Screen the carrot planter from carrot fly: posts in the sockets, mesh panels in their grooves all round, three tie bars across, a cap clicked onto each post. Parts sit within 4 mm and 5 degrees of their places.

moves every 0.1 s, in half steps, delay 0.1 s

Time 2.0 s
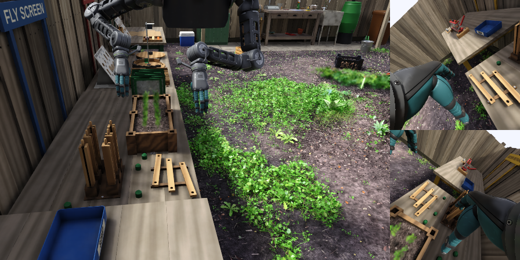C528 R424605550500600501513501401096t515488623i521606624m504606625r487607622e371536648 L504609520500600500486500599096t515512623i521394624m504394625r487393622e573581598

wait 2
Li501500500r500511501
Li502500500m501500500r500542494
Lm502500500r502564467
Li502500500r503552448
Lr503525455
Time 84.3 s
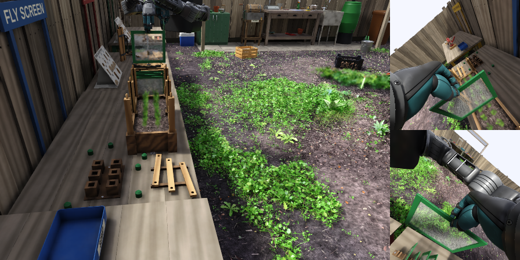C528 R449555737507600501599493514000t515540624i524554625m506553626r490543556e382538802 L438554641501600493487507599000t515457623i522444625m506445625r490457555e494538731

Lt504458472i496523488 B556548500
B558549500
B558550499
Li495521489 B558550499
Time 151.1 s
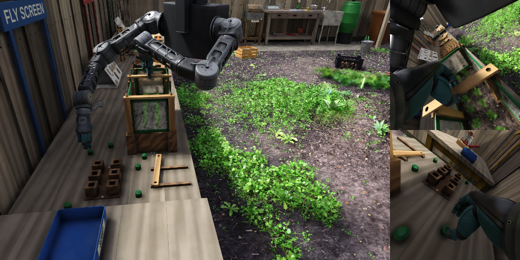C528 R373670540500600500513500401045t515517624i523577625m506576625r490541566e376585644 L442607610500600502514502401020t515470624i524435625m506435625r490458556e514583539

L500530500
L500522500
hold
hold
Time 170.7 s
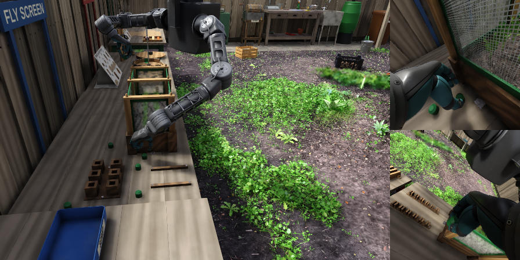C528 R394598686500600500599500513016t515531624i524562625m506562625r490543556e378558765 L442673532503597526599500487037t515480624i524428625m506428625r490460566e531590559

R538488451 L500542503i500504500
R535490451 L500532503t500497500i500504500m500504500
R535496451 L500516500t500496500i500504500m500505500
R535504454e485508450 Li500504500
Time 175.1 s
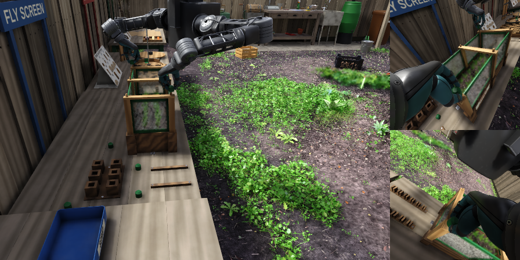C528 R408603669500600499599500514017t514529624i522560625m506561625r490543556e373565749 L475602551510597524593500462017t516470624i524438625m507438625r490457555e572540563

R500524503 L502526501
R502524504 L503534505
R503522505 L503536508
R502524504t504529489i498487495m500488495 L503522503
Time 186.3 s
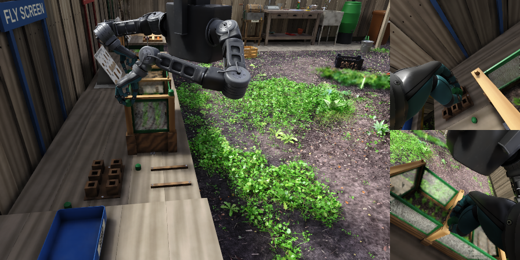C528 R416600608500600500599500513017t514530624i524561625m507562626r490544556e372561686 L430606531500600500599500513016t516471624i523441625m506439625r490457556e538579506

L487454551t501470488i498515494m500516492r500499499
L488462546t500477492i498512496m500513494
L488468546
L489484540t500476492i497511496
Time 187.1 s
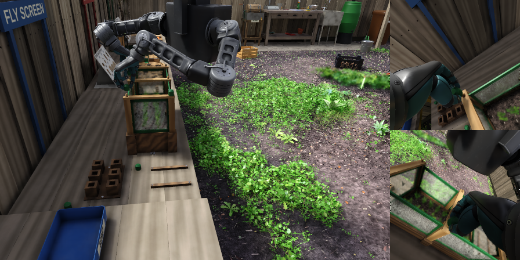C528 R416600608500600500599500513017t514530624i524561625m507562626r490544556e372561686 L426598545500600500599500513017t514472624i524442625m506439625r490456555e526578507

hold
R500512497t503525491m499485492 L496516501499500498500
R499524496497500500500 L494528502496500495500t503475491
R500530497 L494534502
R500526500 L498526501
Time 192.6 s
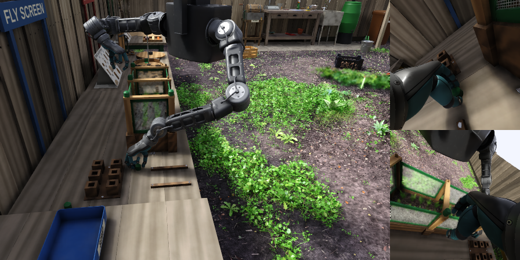C528 R400594606500600499595500469045t515517624i524576625m507577626r490540566e375556698 L439680511500600500599500514025t515475624i524436625m507433625r490460566e546599519

R428500491500538500500 Lt500496500i500505500m500504500
R428502494500538500500 Lt500499500m500504500
R428502494500540500500 Lt500501500i500500499m500504501
R430502492500540500500 Lt500494499i499504499m500502500
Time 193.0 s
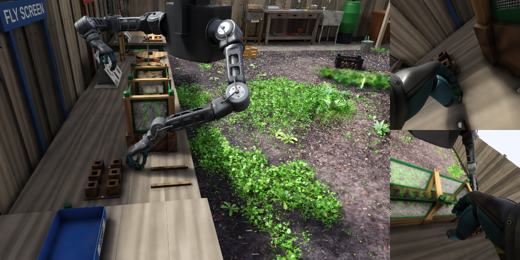C528 R385594605500600499584499445045t515517624i524576625m507577626r490540566e377554702 L439680511500600500599500514021t515475625i524439626m507437625r490460566e546599519

R430502492500538500500 Lt502479494i498510497m499506497r500500498
R430502492500538500500 Lt503472491i498513496m499509495r500500497
R428500494500538500500 L500496500t502478493i498511496m499508496
R428500494500540500500e502490506 L500474500500502500500t502476492i498513495m500510495r500500497e506484488
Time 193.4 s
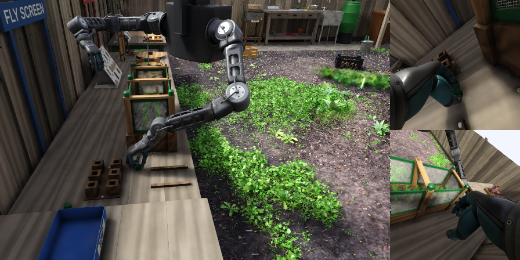C528 R371594604500600499566499425045t515517624i524576625m507577626r490540566e378554704 L439680511500600500599500514017t515471624i524440626m506437625r490460563e546599519

R427500492500540500500 L500444500500506500500r500500497
R428500491500540500500 L500412497500514500500i498513495
R430502492500538500500 L500392500500524500500t503476492r500500497
R430502492498538501500 L500380500500530500500t503474491i497513495m499511496
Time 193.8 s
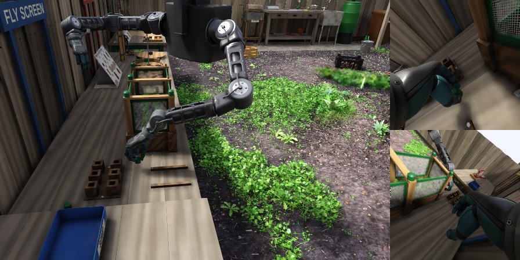C528 R356594602501600499543499410045t515517624i524576625m507577626r490540566e378553704 L439665511500600500600500505017t514471624i524440625m506437624r490460560e549592514

R428502494500538503500 L500378500500532500500t504471489i497515494m499512495r500499497
R430500492501538502500 L500376500500532500500t505468487i497517494m499514494
R435500493500536500500 L500376500500532500500t505467486i497518493m500515493r500499498
R449500494500528500500 L500378500502530499500r500499499
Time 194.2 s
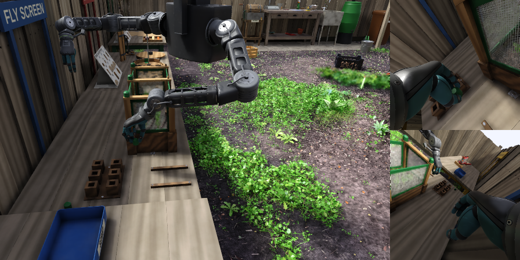C528 R342595601500600500518500402045t515517624i524576625m507577626r490540566e377553702 L439640511500600499599500483016t515470624i524441626m505437625r490459557e551582509

R463500496498520501500 L499378498502530499500r500499499
R480500498 L500378500502532499500e487456480
R493500501500504500500 L500378500500532500500e482456481
L499380508500534500500e476458483
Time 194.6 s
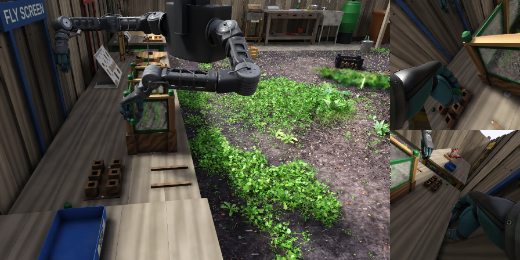C528 R337595601500600499509499400045t515517624i524576625m507577626r490540566e376554701 L439616511500600499592500462016t515470624i524441626m506437625r490458556e549573505

L499384521500536500500
R500500500 L499402550502538499500
L497426579502538499500
L496460603502538499500
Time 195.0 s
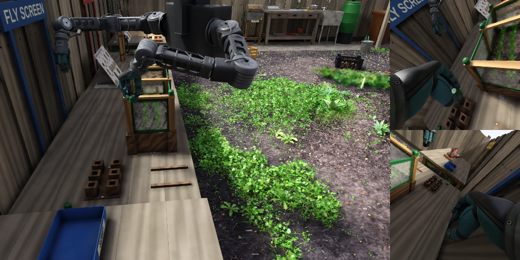C528 R338595601500600499509499400045t515517624i524576625m507577626r490540566e376554701 L438596519500600500580500440016t515470624i524441626m506437625r490458556e543568503

L496484616500536500500
L498502622500534500500
L496506623500532500500
L496508623500530500500
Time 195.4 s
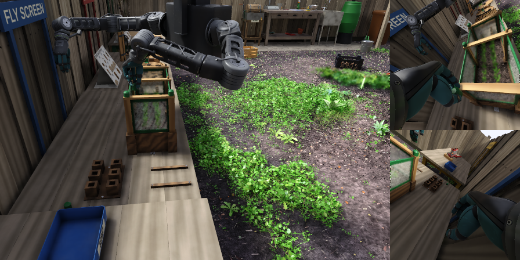C528 R338595601500600499509499400045t515517624i524576625m507577626r490540566e376554701 L438594543499600499563500422016t515470624i524441626m506437625r490458556e534570503

L495506622500530500500e439508510
L495506622502530499500e433504513
L495506622502532499500e425508519
L496508623500532500500
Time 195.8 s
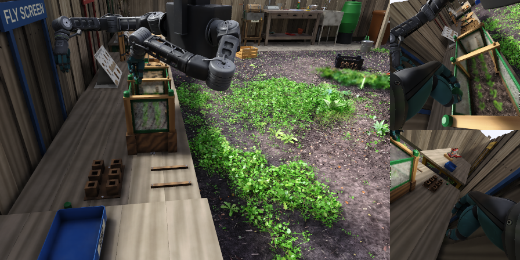C528 R338595601500600499509499400045t515517624i524576625m507577626r490540566e376554701 L437596568500600500545500411016t515470624i524441626m506437625r490458556e521572506

L498506622500532500500
L498506622500530500500
L495506622502530499500
L495506622501530502500
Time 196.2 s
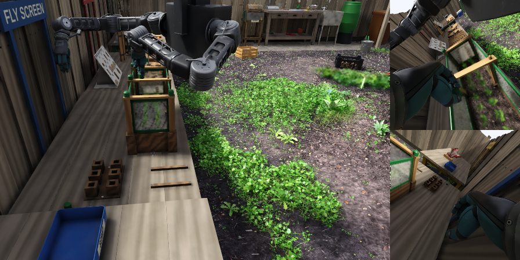C528 R338595601500600499509499400045t515517624i524576625m507577626r490540566e376554701 L436597592500600499525499403016t515470624i524441626m506437625r490458556e504574513

L495508622501532502500
L498506619501530502500
L498506612502528499500
L499504591500524500500
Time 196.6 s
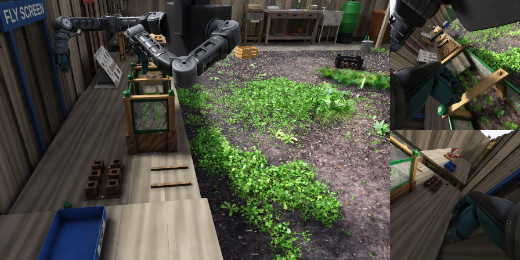C528 R338595601500600499509499400045t515517624i524576625m507577626r490540566e376554701 L435598616500600500504500400016t515470624i524441626m506437625r490458556e487575526

L499504565500518500500
L499502534
hold
hold
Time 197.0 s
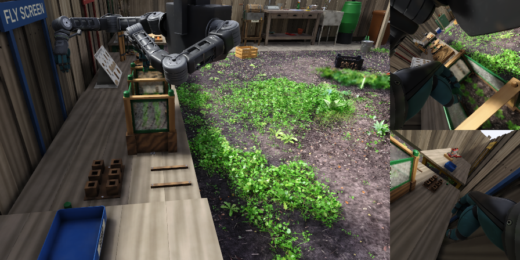C528 R338595601500600499509499400045t515517624i524576625m507577626r490540566e376554701 L435599625500600499496499400016t515470624i524441626m506437625r490458556e481575532

hold
Li497518492r500499500
hold
hold
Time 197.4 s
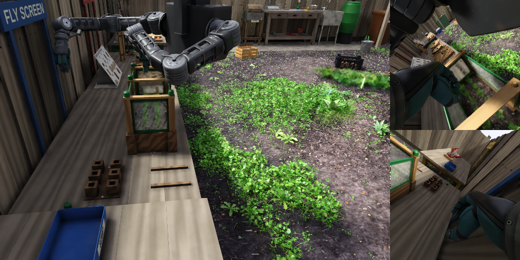C528 R338595601500600499509499400045t515517624i524576625m507577626r490540566e376554701 L435599625500600500496500400016t515470624i525441625m506437625r490457556e482575532

B500500505
B500500512
B500500523
B500500532
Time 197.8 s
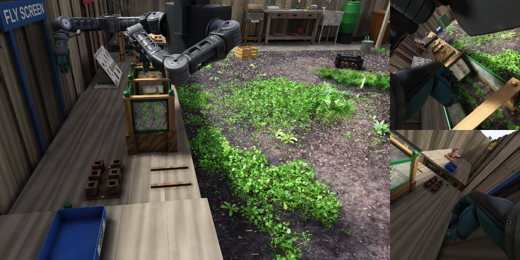C528 R339595596500600499512499401045t515517624i524576625m507577626r490540566e374554698 L435599623500600500499500400016t515470624i525442625m507437625r490457556e485575531

B500500542
B500500550
B500500558
B500500565
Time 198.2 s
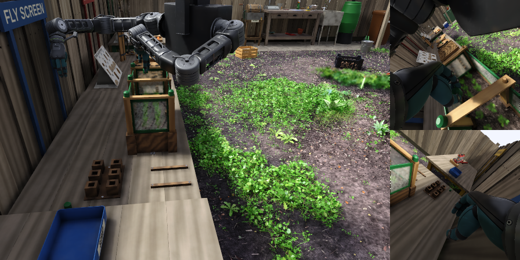C528 R345595575500600500525499403045t515517624i524576625m507577626r490540566e367554680 L437599614500600500513500401016t515470624i525442625m507437625r490457556e498575530

B500499572
Lt506468486i495518492 B500499577
B500500582
B500501585
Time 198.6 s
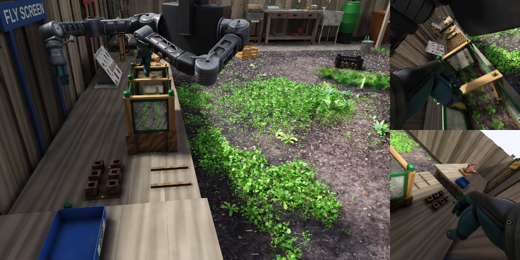C528 R360595543501600500545500411045t515517624i524576625m507577626r490540566e359554651 L442599601500600500533500406016t515471624i524441625m507437625r490457556e519575531

B500500588
B500500589
B499500589
B500500588
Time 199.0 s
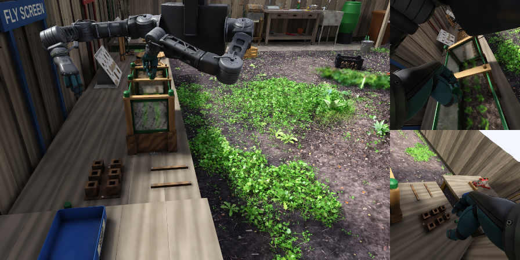C528 R386595511501600500565500424045t515517624i524576625m507577626r490540566e359554615 L451599587500600500555500417016t516471624i524441625m506437625r490457556e543575539

B500499586
B500500583
B500501579
B500500574
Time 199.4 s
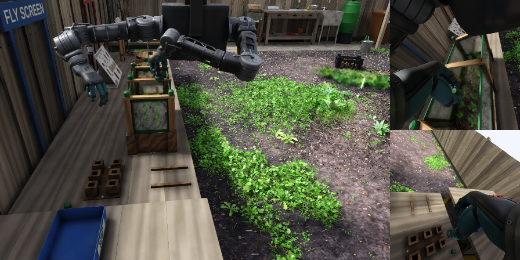C528 R417595488501600500581500442045t515517624i524576625m507577626r490540566e367554583 L463599577500600500573500432016t516471624i524441625m506437625r490457556e564575551

L500500500 B500499568
B500500561
B500501554
B500500545
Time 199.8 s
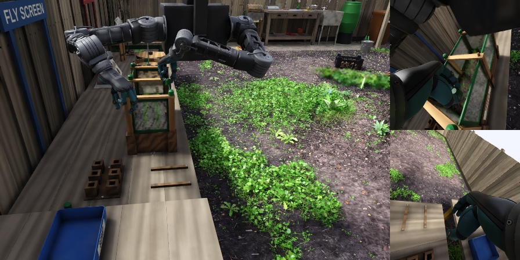C528 R444595475501600500590499457045t515517624i524576625m507577626r490540566e377554560 L473599571500600500584500445016t516471624i524441625m506437625r490457556e577575563

B500500536
B500500526
B500500517
hold
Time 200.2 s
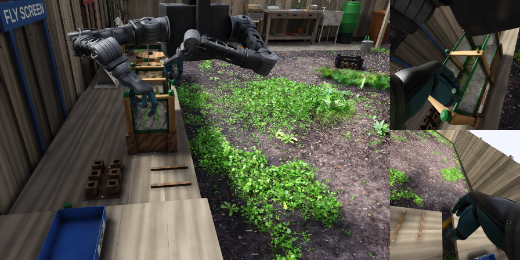C528 R457595471501600500593499464045t515517624i524576625m507577626r490540566e383554550 L478599569500600500588500452016t516471624i524441625m506437625r490457556e582575569

hold
hold
hold
hold
R485516495500510500500
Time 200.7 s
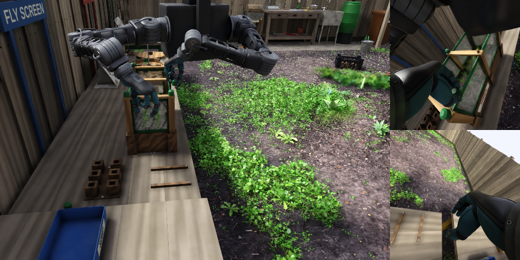C528 R457595471501600500593499464045t515517624i524576625m507577626r490540566e384554550 L478599569500600500588500453016t516471624i524441625m506437625r490457556e582575569

R468534489500520500500
R450552485500532500500
R440562481500538500500
R435568478500542500500
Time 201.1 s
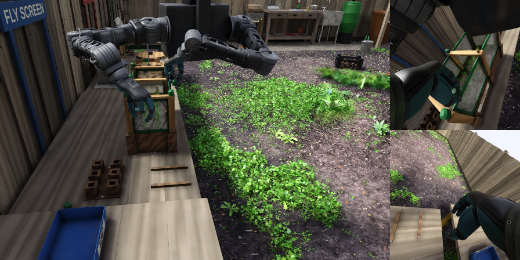C528 R450602468501600500587500450045t515517624i524576625m507577626r490540566e380553555 L478599569500600500588500453016t516471624i524441625m506437625r490457556e582575570

R432570479500542500500
R432568479500542500500
R432568479500542500500
R435568478500542500500
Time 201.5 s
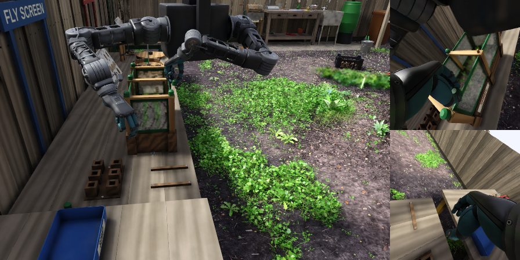C528 R436616464500600500569500427045t515517624i524576625m507577626r490540566e377553559 L478599569500600500588500453016t516471624i524441625m506437625r490457556e582575570

R435568478500542500500
R433570478500542500500
R433568478500540500500
R435568478500540500500
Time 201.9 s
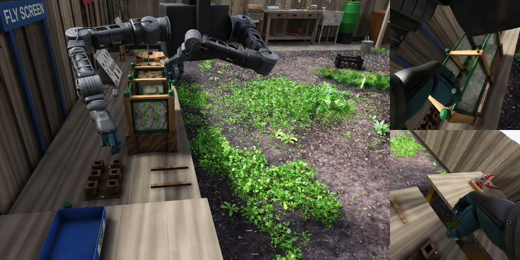C528 R422629460501600500545500411045t515517624i524576625m507577626r490540566e377555559 L478599569500600500588500453016t516471624i524441625m506437625r490457556e582575570

R435568478500542500500
R432570479499542502500
R432570479499542502500
R433568478500542500500
